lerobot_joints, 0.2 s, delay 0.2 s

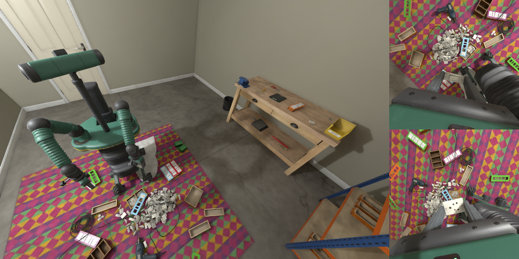R joints 17 31 25 110 -18 43 -104, 474 -172 791, 0 0 -100, -85 -53 0, 55. L joints 10 27 12 113 -9 40 -38, 462 198 791, 0 0 -100, -71 -71 0, 55. Torso joints 501. Base. Camera 1136 317 1864, -60 35 -72, 44 90 7
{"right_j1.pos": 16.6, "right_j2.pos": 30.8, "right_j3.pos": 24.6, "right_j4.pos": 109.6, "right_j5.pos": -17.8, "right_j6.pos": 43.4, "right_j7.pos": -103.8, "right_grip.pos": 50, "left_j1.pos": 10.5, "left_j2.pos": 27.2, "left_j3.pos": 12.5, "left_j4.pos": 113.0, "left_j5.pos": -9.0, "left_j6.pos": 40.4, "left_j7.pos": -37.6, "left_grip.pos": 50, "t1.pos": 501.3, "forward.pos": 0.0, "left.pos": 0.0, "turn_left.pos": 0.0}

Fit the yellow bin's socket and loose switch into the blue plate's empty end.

{"right_j1.pos": 16.8, "right_j2.pos": 30.2, "right_j3.pos": 24.9, "right_j4.pos": 109.4, "right_j5.pos": -17.4, "right_j6.pos": 44.1, "right_j7.pos": -104.0, "right_grip.pos": 41, "left_j1.pos": 10.6, "left_j2.pos": 26.6, "left_j3.pos": 12.6, "left_j4.pos": 112.8, "left_j5.pos": -8.8, "left_j6.pos": 41.1, "left_j7.pos": -37.8, "left_grip.pos": 41, "t1.pos": 458.4, "forward.pos": -0.1, "left.pos": 0.1, "turn_left.pos": 0.0}
